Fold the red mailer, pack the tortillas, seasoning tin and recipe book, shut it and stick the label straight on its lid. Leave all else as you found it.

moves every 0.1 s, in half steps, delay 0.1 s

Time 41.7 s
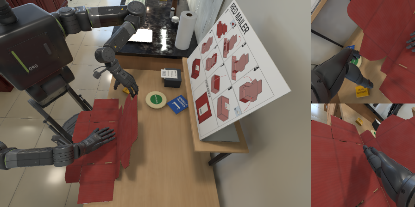C555 R443702320507600507557491582028t555604574i527643597m504651605r482641602l461622587e352664293 L473670385493600502407492536096t515510623i521396625m504396625r487396622l473400604e484605464

R520486489491458505500m500500499l499502497 L499578508498500495500e501540498
R522486490492458503500 L498580504498500495500e502540490
R522484490492458503500 L499578502499500493500
R519486491494460504500 L498574504496500494500
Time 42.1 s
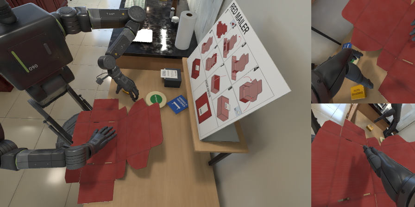C555 R447700318502600503531497595029t555604574i527643597m504653602r482641602l460622587e366658292 L473685387496600501407496537096t515511623i521396625m504396625r487395622l473400605e483612465

R514488493494468504500 L499558502498500495500
R509490495497478503500 L499540502
L496518500499500497500
L496504500
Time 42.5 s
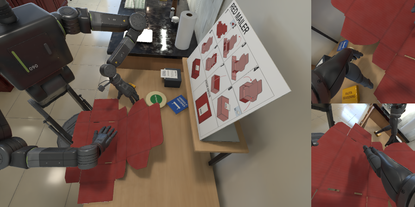C555 R450698316499600499509501600029t555604574i527643597m504653602r482641602l460622587e376653294 L474698388500600500407499537096t515511624i521396625m504396625r487395622l473400605e483619462

hold
hold
hold
hold
hold
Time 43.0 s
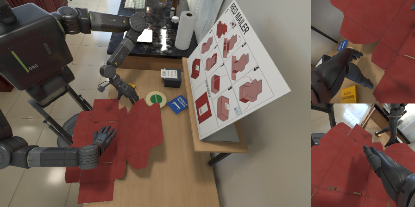C555 R451697316499600499508501600029t555604574i527643597m504653602r482641602l460622587e377653294 L473698388500600500407500537096t515511624i521396625m504396625r487395622l473400605e483620462

R498500499
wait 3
Rt502499501i499499501r500505495l500502498
Rt518483510i498492509m500495505r500504496
Rt522455528i496482517m500482515r502493506l501499501
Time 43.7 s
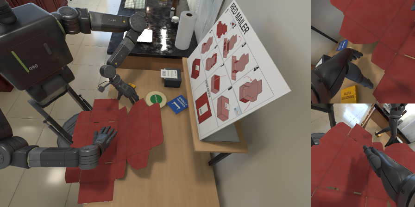C555 R451698316499600499508501600029t556604574i527643597m504653602r482642601l460622587e377653294 L473698388500600500407500537096t515511624i521396625m504396625r487395622l473400605e483620462

Rt504426543i496473521m500470518r503482516l505493508
Rt462410541i496474517m500468515r504471519l509486514
Rt441423524m500475510r503476512l510485513
Rt451454507i499489506m500482505r502484506
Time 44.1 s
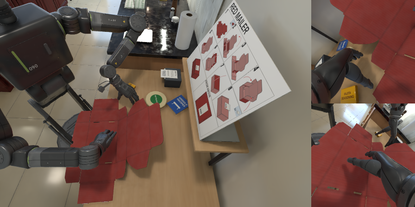C555 R451698316499600499508501600070t566536617i522617619m504624621r485626615l465616593e377653294 L473698388500600500407500537096t515511624i521396625m504396625r487395622l473400605e483620462

Rt474478497r501493502l503494504
Rt490492498r501495501
Rl501499501
Rr500498500 L498498499
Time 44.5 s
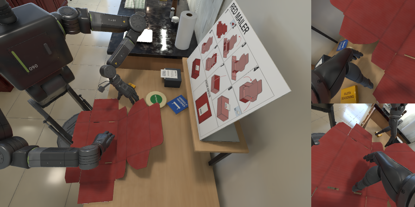C555 R451698316499600499508501600096t517489623i521605624m504607626r487609621l471604602e377653294 L473698388500600500407500537096t515511624i521396625m504396625r487395622l473400605e483620462

R497498497 L500498496500502500500 B499500502
R496498494 L501498492 B498499504
R495498491500502500500 L502496490500502500500 B498499506
R493496490 L501496487500502500500 B498499507
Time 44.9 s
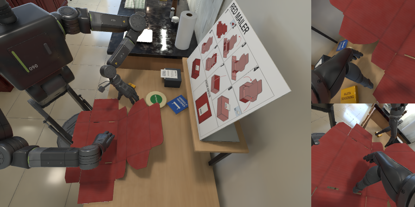C555 R451698316499600499507501600096t515488623i521605625m504606626r488607622l472604602e377653294 L473698388500600500407500537096t515511624i521396625m504396625r487395622l473400605e483620463

R494498489500504500500 L503498484500504500500 B497499508
R495498487500504500500 L506498483500504500500 B496499509
R494498484500506500500 L506498481500504500500 B495498511
R493498481498506499500 L505496478500506500500e506492481 B495498512
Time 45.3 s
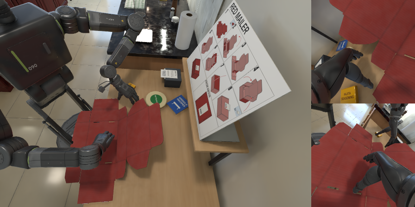C555 R451698316499600499507501600096t515487623i521605625m504606626r488607622l472604602e377653294 L473698388500600500407500537096t515511624i521396625m504396625r487395622l473400605e480619464

R492498479498506499500 L507498475501506498500 B495498514
R491498476500506500500 L508498473501506498500 B494498515
R493498477500506500500 L509498471500506500500 B493497516
R491498476500508500500 L510496469498508499500 B493497517
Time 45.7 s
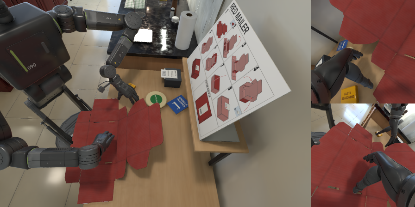C555 R451698316499600499507501600096t515487623i521605625m504606626r488607622l472604602e377653293 L473698388500600500407500537096t515511624i521396625m504396625r487395622l473400605e477619465

R490498474500508500500 L511496466498508499500 B493497519
R489498471500508500500 L512498464500508500500 B492497520
R492498470500508500500 L513498462500510500500 B492497520
R490498469500510500500 L511498461500510500500 B492497521
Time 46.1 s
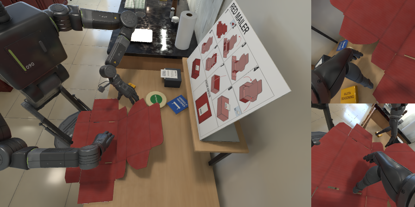C555 R450698316499600499507501600096t515487623i521605625m504606626r488607622l472604602e377652292 L473698388500600500407500537096t515511624i521396625m504396625r487395622l473400605e471619467

R488498468500510500500 L511498461500510500500e508494468 B492497522
R489498466500510500500 L513498457500510500500e509492465 B491496523
R489498466500510500500 L515496456498510499500e509492467 B490496524
R488500464500510500500 L513498456498510499500 B490496524
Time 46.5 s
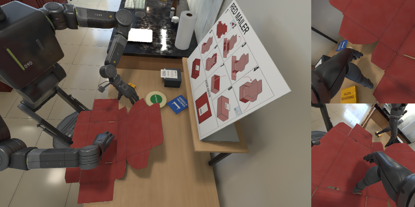C555 R451698316499600499507501600096t515487623i521605625m504606626r488607622l472604602e377652291 L473698388500600500407500537096t515511624i521396625m504396625r487395622l473400605e465618468

R487498466500510500500 L513496456500510500500 B490496525
R488498464500512500500 L515498456500510500500 B490496525
R490498465500512500500 L517498453500510500500 B490496525
R488498464498512499500 L516498455501512498500 B490496525
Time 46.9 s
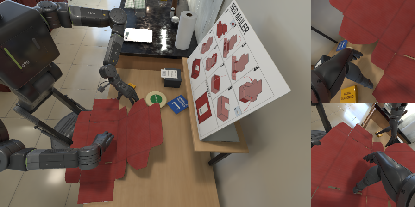C555 R450698316498600499507501600096t515487623i521605625m504606626r488607622l472604602e377651290 L473698387499600500407499537096t515511624i521396625m504396625r487395622l473400605e457617469

R488496464498510499500 L514498454500512500500 B490496526
R488498464500510500500 L514498454498512499500 B490496526
R488498464500510500500 L514498454498510499500e508496458 B490496526
R488498464500512500500 L516498455499510497500 B490496525
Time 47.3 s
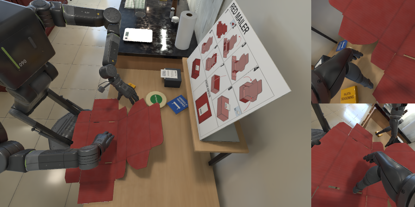C555 R450698315499600499507502600096t515487623i521605625m504606626r488607622l472604602e377651289 L473698387499600500407500537096t515511624i521396625m504396625r487395622l473400605e449618469

R489498462500512500500 L516496455500510500500 B490496525
R488498464500510500500 L514496454500512500500 B490496525
R490498465500510500500 L516496455500512500500 B490496525
R489498466500510500500 L515498456498510499500 B490497525
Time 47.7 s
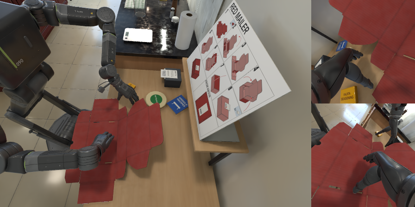C555 R450698315498600499508501600096t515487623i521605625m504606626r488607622l472604602e376650288 L473698387500600500407500537096t515511624i521396625m504396625r487395622l473400605e441617468

R489498466500510500500 L514498458498510499500 B491497523
R490498469500510500500 L514498460500510500500 B491497523
R491496472500510500500 L513498462500510500500 B491496522
R489496471498510499500 L512498464500508500500e506498463 B491496522
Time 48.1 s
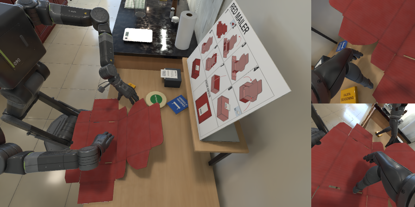C555 R450698315499600499508501600096t515487623i521605625m504606626r488607622l472604602e377650287 L473698387500600500407500538096t515511624i521396625m504396625r487395622l473400605e433618467

R489496471498508499500 L509498465499508497500e505496465 B492497520
R491498472500508500500 L511496466499508497500e505498465 B493497519
R493498477500508500500 L512498468500508500500 B493497518
R492498479500508500500 L512498473500508500500 B493497517
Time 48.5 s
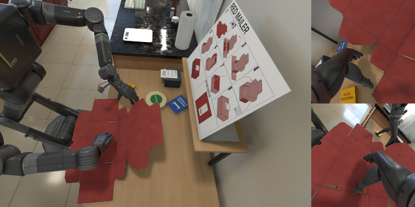C555 R450698315499600499508501600096t515487623i521605625m504606626r488607622l472604602e376649285 L473698387500600500407500538096t515511624i521396625m504396625r487395622l473400605e427617465

R492498479500506500500 L511498472500508500500 B493498516
R491496481500506500500 L507496475498506499500 B494498515
R492498483500506500500 L506498476500506500500 B495498514
R494496484500506500500 L506498481 B495498513
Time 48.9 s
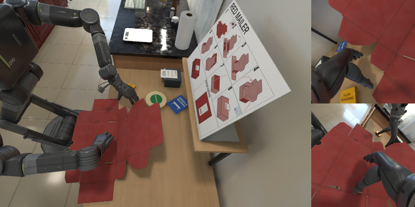C555 R450698315498600499508501600096t515487623i521605625m504606626r488607622l472604602e376649284 L473698387500600500407500538096t515511624i521396625m504396625r487395622l473400605e421618463

R496498485500504500500 L506498481500504500500 B496498510
R494496489498504499500 L505498485498504499500 B496498509
R495498491 L503498488 B497499508
R496498494500502500500 L501498492500502500500 B498499507
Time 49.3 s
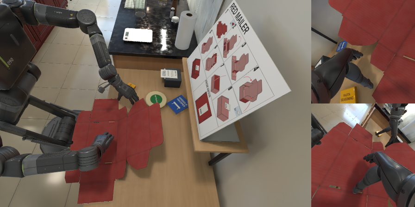C555 R450698315498600499508501600096t515487623i521605625m504606626r488607622l472604602e376648283 L473698386500600500407500538096t515511624i521396625m504396625r487395622l473400605e418618461

R496498494500502500500 L501496494500502500500 B498500505
R497496497500502500500 L502498496 B499500503
R496496498 L499498497
hold
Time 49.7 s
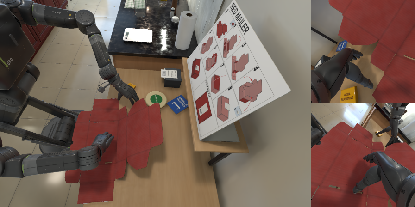C555 R450698315499600499508502600096t515487623i521605625m504606626r488607622l472604602e377648283 L473698387500600500407500537096t515511624i521396625m504396625r487395622l473400605e416619461

hold
hold
hold
Re501516513
